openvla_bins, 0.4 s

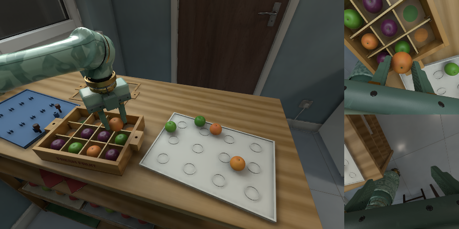R 530 34 196, 0 75 66, 90 29 -33, 110. L -167 21 491, 1 75 66, 83 -37 41, 40. Base. Head 26 41. Camera 458, 0 -75 -66

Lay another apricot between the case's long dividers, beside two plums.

128 128 128 128 128 128 255 56 118 141 128 128 128 91 128 128 128 128 128
